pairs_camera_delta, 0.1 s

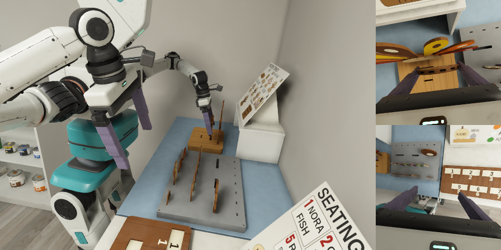R -124 42 526, 16 81 57, -22 59 -78, 128. L 120 13 1136, 24 92 32, -18 36 -91, 116. Base. Camera 531, 7 -92 -39

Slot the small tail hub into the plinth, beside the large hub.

R: position x=+0 y=+0 z=+0 rotation rx=-0.1 ry=+0.0 rz=+0.0 | L: position x=+6 y=-2 z=+40 rotation rx=+0.5 ry=-0.2 rz=-0.1 grip=-10 | base forward=+0 left=+0 turn_left=+0.0
